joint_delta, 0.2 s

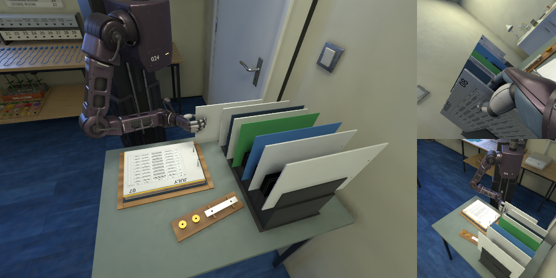R joints -2 33 -71 112 84 61 17, 332 8 158, 62 78 12, 78 -63 7, 12, tips 12 26 104, 16 51 105, 4 51 105, -11 51 102, -23 53 92. Torso joints 737. Base. Camera 703 -518 660, -39 61 -70, 81 59 6

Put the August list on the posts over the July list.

R562481477422422481604501t500501500i501502500m500501500r500502500l501502499 B500500500
